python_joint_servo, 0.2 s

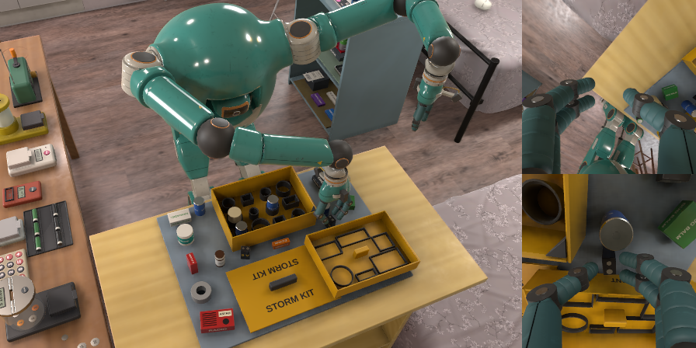R joints 127 14 -92 65 96 -74 -24, 524 154 762, 10 3 -99, -21 98 1, 24, tips 0 -21 146, 12 20 146, -12 20 146. L joints 112 115 -71 109 -71 95 -28, 414 458 929, 0 0 -100, 64 -77 0, 32, tips 0 25 146, 12 -24 147, -12 -24 147. Torso joints 335. Base. Camera 1184 -361 1893, -59 26 -76, 37 93 3
right.servo_j([2.225, 0.239, -1.598, 1.126, 1.678, -1.297, -0.421])
right.gripper.move(0.024)
right.move_thumb(0.000, -0.021, 0.146)
right.move_index(0.012, 0.020, 0.146)
right.move_middle(-0.012, 0.020, 0.146)
left.servo_j([1.951, 2.012, -1.239, 1.902, -1.244, 1.661, -0.493])
left.gripper.move(0.032)
left.move_thumb(0.000, 0.025, 0.146)
left.move_index(0.012, -0.024, 0.147)
left.move_middle(-0.012, -0.024, 0.147)
torso.move(0.335)
base.move(0.000, 0.000, 0.000)

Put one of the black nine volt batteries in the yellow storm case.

right.servo_j([2.208, 0.232, -1.604, 1.122, 1.663, -1.284, -0.419])
right.move_index(0.012, 0.020, 0.147)
right.move_middle(-0.012, 0.020, 0.147)
